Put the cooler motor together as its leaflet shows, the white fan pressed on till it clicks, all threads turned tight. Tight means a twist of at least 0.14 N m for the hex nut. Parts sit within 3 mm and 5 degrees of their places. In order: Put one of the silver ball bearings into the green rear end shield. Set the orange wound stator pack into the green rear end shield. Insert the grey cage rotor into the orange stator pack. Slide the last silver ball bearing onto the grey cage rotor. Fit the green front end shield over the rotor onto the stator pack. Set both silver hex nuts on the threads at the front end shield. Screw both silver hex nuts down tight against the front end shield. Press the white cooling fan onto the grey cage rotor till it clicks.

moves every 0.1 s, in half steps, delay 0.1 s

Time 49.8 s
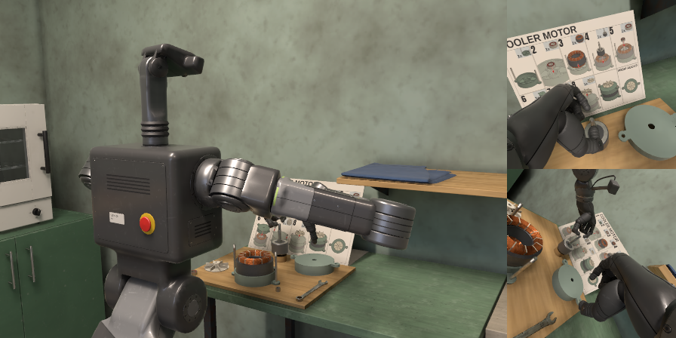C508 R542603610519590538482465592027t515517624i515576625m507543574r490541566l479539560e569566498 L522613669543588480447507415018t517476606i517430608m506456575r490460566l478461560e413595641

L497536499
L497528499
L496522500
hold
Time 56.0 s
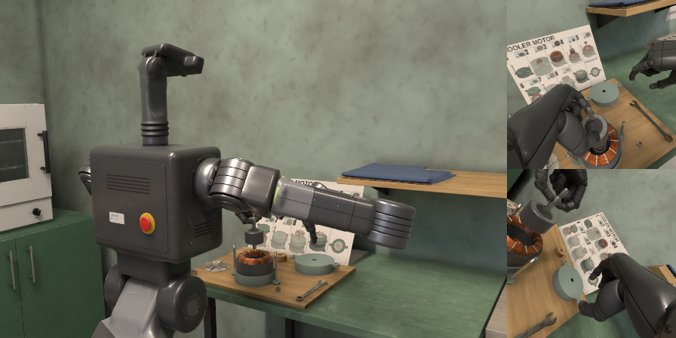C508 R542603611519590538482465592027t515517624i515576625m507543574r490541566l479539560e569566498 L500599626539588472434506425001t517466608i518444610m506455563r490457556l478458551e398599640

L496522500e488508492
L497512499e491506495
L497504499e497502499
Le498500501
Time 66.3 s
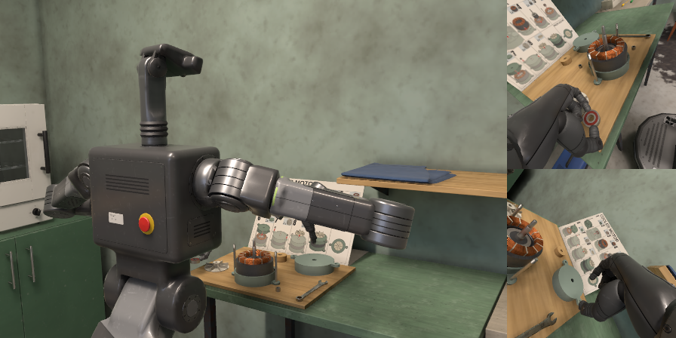C508 R541603610520590538482465592027t515517624i515576625m507543574r490541566l479539560e569566498 L451631638510594468405500470015t517475607i517433608m506456565r490459558l479459553e346578632

L582418478500492500500e570532537
L594424475500492500500e590538542
L600432475500492500500r500499499
L604440473499490498500
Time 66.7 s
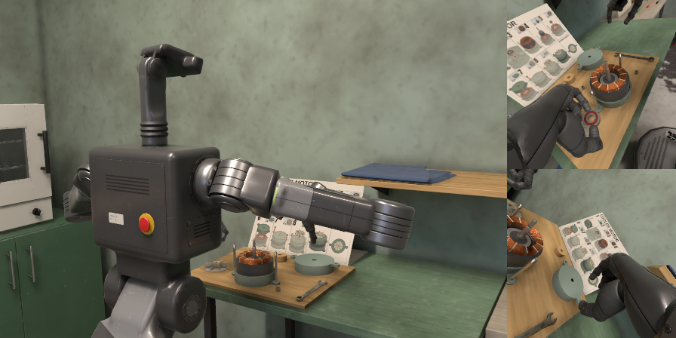C508 R541603610520590538482465592027t515517624i515576625m507543574r490541566l479539560e569566498 L467616634512594468406500465016t517475607i517433608m506455563r490458557l478458551e359584638

L605448471499490498500
L603458471500492500500
L597470474500492500500
L584486477
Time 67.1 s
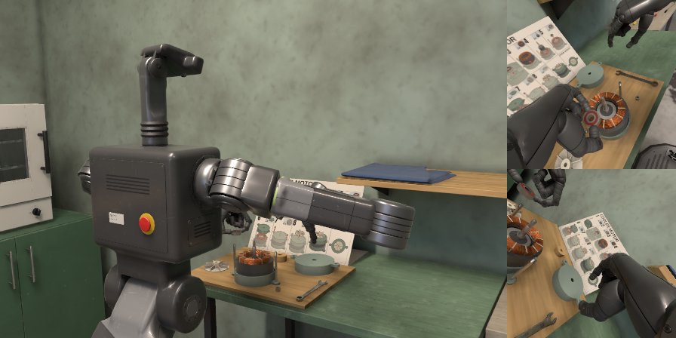C508 R542603611520590538482465592027t515517624i515576625m507543574r490541566l479539560e569566498 L487607628514594468409500460016t517475607i517433608m506455563r490458556l478458551e382590644

L564502481502494499500
L538514488
L518520492
L504514498
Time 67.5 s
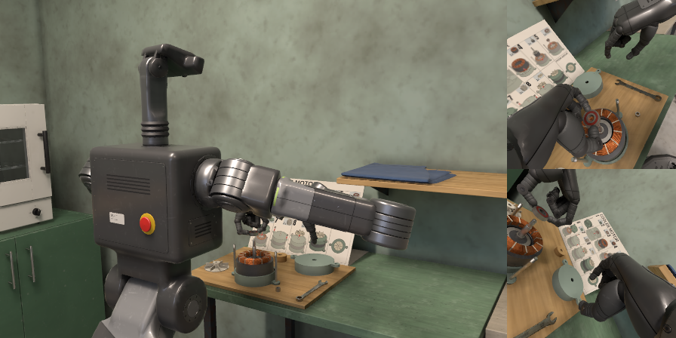C508 R542603610519590538482465592027t515517624i515576625m507543574r490541566l479539560e569566498 L499608625515594470410500456016t517475607i517433608m506455563r490458556l478458551e397593645

hold
hold
hold
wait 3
L497498499
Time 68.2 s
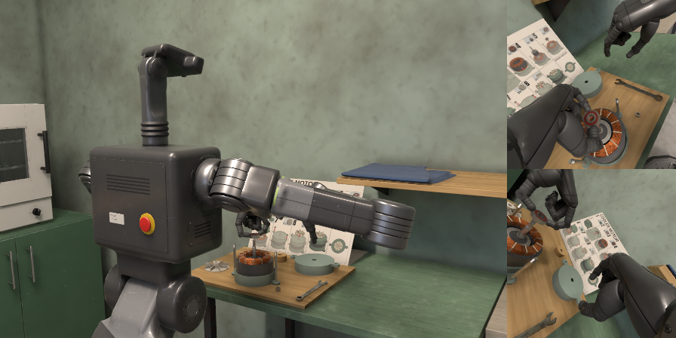C508 R542603610519590538482465592027t515517624i515576625m507543574r490541566l479539560e569566498 L499610625515594470410500456016t517475607i517433608m506455563r490458556l478458551e398594644

L496498500
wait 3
L497500499498500501500
L497502499
L497504499499500503500
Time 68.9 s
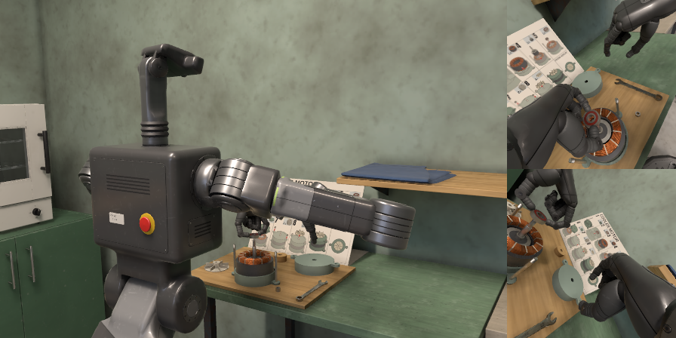C508 R542603610519590538482465592027t515517624i515576625m507543574r490541566l479539560e569566498 L499610625515594469410500456016t517475607i517433608m506455563r490458556l478458551e397594644

L497506499
L497506499
L497508499
L498512501
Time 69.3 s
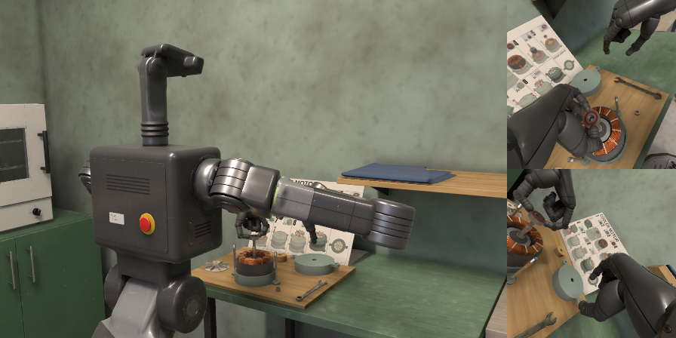C508 R542603610519590538482465592027t515517624i515576625m507543574r490541566l479539560e569566498 L499611625514594469410499456016t517475607i517433608m506455563r490458556l478458551e398594644

L498516501
L498518501
L497518499
L497516499
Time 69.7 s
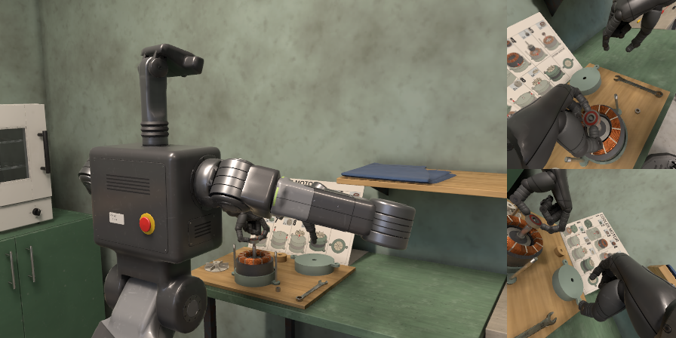C508 R542603610519590538482465592027t515517624i515576625m507543574r490541566l479539560e569566498 L499614625514594469410499457016t517475607i517433608m506455563r490458556l478458551e397595643

L498512501
L498508501
L498510501
L497516499
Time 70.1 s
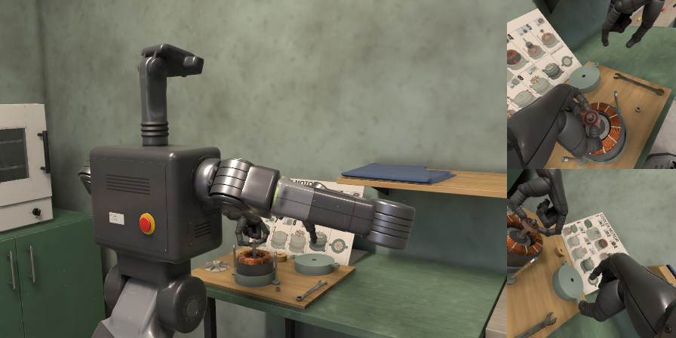C508 R542603610519590538482465592027t515517624i515576625m507543574r490541566l479539560e569566498 L499617625514594469410499456016t517475607i517433608m506455563r490458556l478458551e396596642

L497522499
L497524499
L497522499
L497520499
